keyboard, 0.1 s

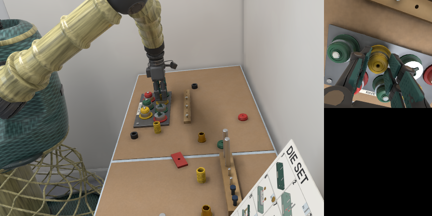R -84 623 1230, -1 100 0, -5 0 -100, 35. Base. Camera 676, -6 49 87, 99 13 0

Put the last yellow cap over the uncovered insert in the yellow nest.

> z11
